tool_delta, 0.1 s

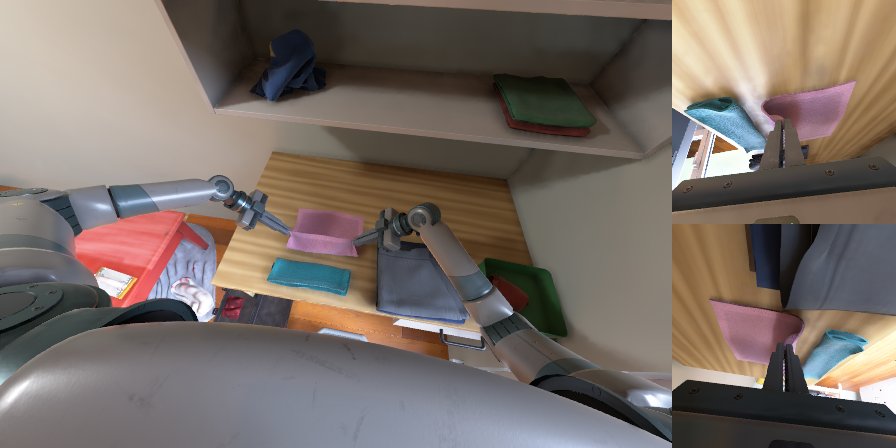R 77 705 365, -63 77 11, -15 3 -99, 4. L -183 706 410, 64 76 -11, 21 -3 98, 4. Base. Head 10 58. Camera 1583, 0 85 53, 100 0 0

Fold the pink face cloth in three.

R513484512495501504499 L511516513504501496502 B500500500
